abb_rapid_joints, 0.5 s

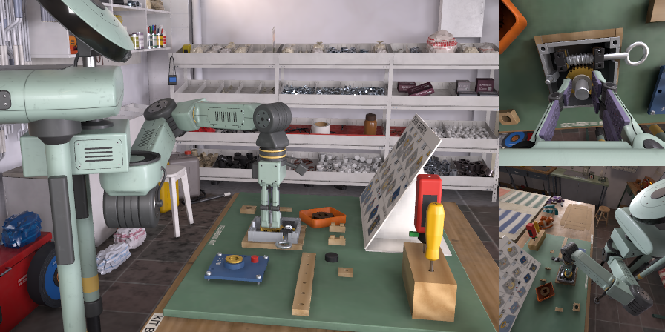R joints -80 110 68 129 61 93 -28, 556 54 69, 0 0 -100, -42 -91 0, 32. Torso joints 603. Base. Camera 269 -1188 502, 18 96 -23, 98 -18 -1
MoveAbsJ [-80.2,110.1,68.4,128.7,61.0,92.9,-28.2], vmax, fine, tool0;
g_MoveTo 32.3;
Set_torso [603.3];
Set_base [0.0,0.0,0.0];

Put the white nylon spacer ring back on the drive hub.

MoveAbsJ [-80.2,109.8,69.1,129.2,61.8,92.3,-28.4], vmax, fine, tool0;
g_MoveTo 24.7;
Set_base [-0.1,0.1,0.0];
